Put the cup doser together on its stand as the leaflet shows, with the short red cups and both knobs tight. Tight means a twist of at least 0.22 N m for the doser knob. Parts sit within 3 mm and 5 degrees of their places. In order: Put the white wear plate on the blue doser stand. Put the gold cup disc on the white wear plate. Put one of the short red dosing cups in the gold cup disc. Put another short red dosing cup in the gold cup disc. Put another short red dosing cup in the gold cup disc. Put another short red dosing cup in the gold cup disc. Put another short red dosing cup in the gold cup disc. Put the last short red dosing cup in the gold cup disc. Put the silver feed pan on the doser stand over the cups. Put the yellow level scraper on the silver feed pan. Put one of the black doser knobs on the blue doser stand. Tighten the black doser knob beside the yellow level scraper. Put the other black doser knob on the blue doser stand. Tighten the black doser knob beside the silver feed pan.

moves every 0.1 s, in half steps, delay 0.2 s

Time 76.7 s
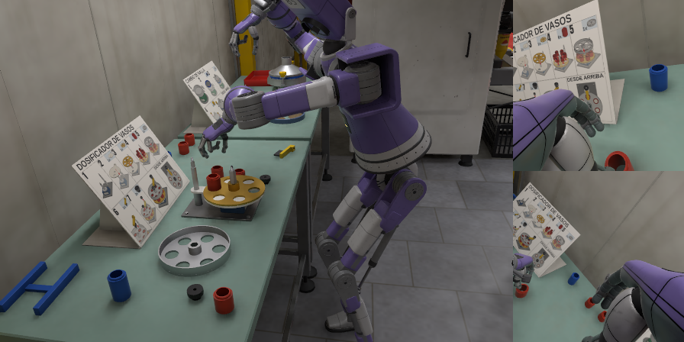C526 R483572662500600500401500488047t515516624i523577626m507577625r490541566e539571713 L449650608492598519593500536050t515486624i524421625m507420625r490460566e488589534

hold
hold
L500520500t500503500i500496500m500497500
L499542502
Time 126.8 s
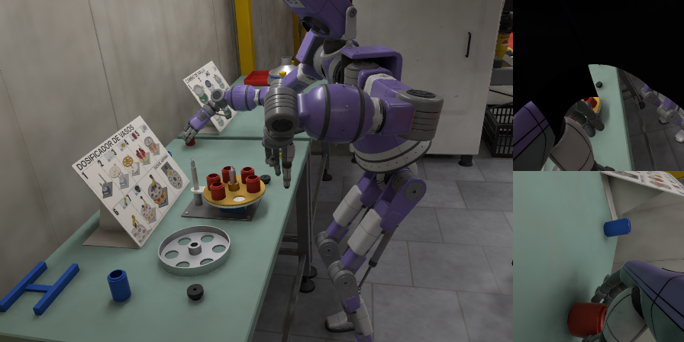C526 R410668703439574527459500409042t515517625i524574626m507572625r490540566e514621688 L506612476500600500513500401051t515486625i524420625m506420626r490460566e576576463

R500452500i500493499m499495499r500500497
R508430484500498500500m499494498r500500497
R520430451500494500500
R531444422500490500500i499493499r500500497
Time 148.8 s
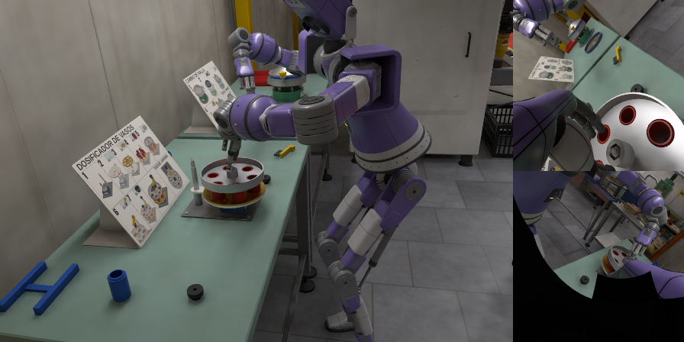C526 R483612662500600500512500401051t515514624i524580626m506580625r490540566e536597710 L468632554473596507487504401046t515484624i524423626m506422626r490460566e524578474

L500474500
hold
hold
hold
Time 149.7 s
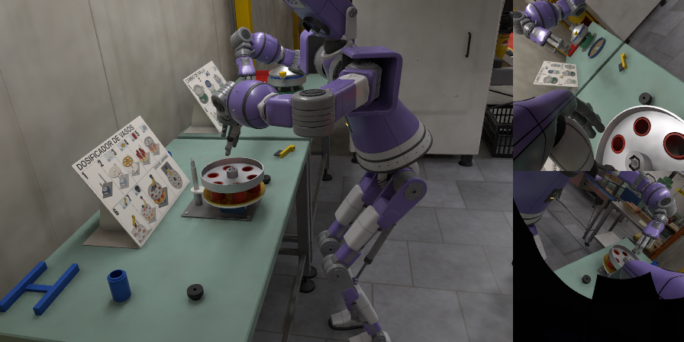C526 R487612666501600500510500400051t515514624i524580626m506580625r490540566e540597712 L469624558474596508484504401046t515484624i524423626m506423626r490460566e525574476

B444478443
B441477439
B442477439
B447479444
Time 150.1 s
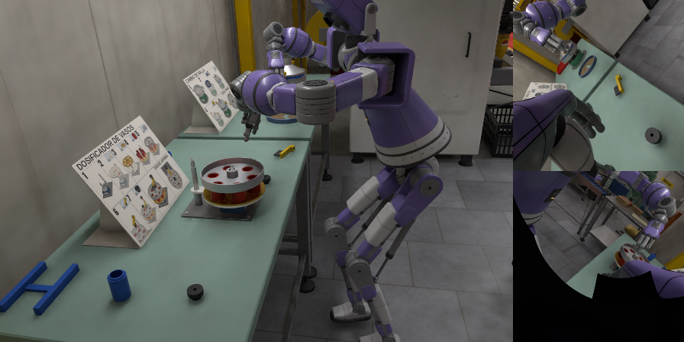C526 R519612689500600500495500400051t515514624i524580626m506580625r490540566e574597725 L486623584476596512470504405046t515484624i524423626m506423626r490460566e527574493

B455482453
B467486465
B480491478
hold
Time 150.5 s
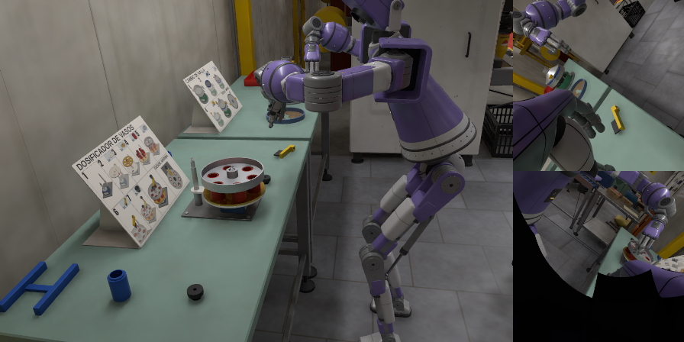C526 R556612707500600500480500402051t515514624i524580626m506580625r490540566e617597734 L507623609477596515456503410046t515484624i524423626m506423626r490460566e534574513

hold
hold
hold
hold
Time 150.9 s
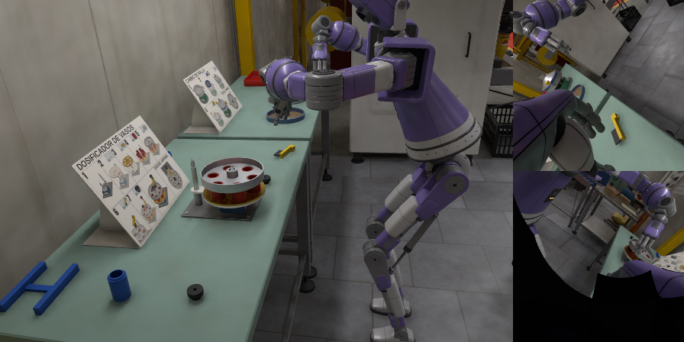C526 R561612709500600500477500403051t515514624i524580626m506580625r490540566e628597735 L509623612478596516453504412046t515484624i524423626m506423626r490460566e536574517

hold
hold
hold
hold
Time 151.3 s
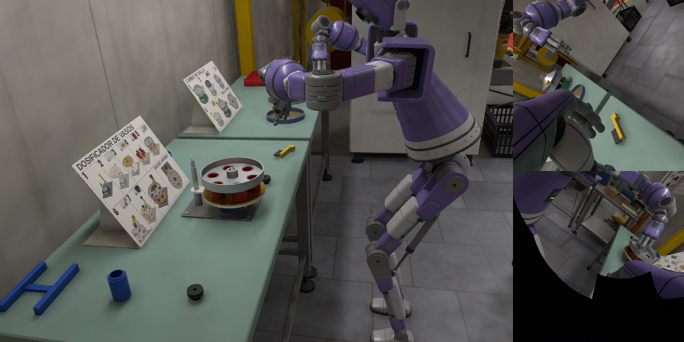C526 R561612709500600500477500403051t515514624i524580626m506580625r490540566e627597735 L510623612478596516453504412046t515484624i524423626m506423626r490460566e535574517

L501506511501490498500t500501500i500499500m500499500
L499514523501478496500t500504500i500496500m500496500
L499520533499470494500
L499522538501466493500
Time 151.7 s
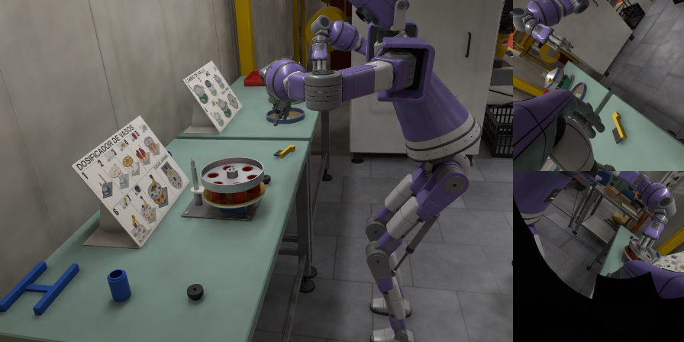C526 R561612709500600500477500403051t515514624i524580626m506580625r490540566e628597735 L509624613478596516456504410046t515484624i524423626m506422626r490460566e535574518

L501522540501464493500
L501524540501462493500
L500524541502462494500e480490530
L498524540504464493500
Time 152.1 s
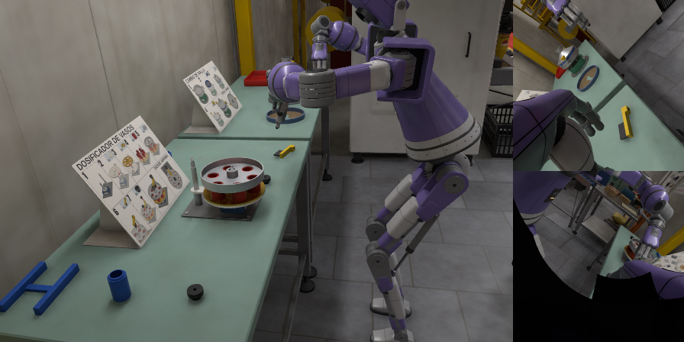C526 R561612709500600500477500403051t515514624i524580626m506580625r490540566e628597735 L509629621480598509482506402053t515487624i524419626m506419626r490460566e532574522

L501524540502464491500
L501524540501462493500
L500524541502462494500
L498524540502462494500
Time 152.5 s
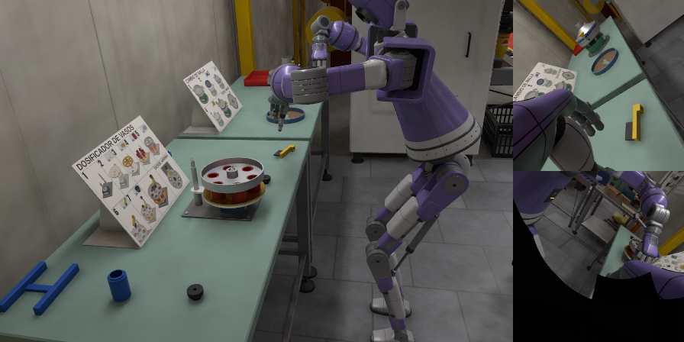C526 R561612709500600500477500403051t515514624i524580626m506580625r490540566e628597735 L510634629483598505508507401053t515487624i524419626m506419626r490460566e528573529

L498524540501462493500
L498522540501462493500e482526550
L498522540502462494500e484526551
L500524541504462493500e485528555
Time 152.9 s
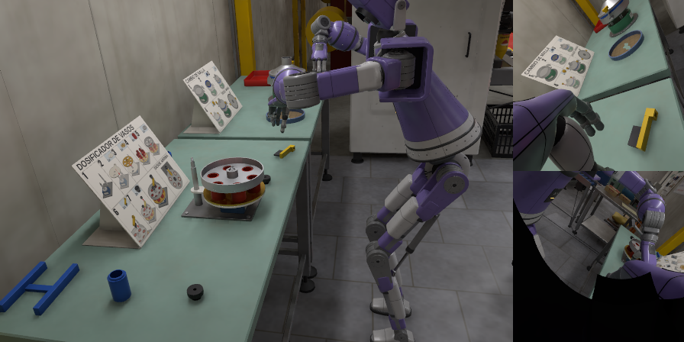C526 R561612709500600500477500403051t515514624i524580626m506580625r490540566e628597735 L509639637487599502535506406053t515487624i524419626m506419626r490460566e523579538

L498526540504462493500
L498524540502462494500
L499528536501462493500
L499530536501462493500
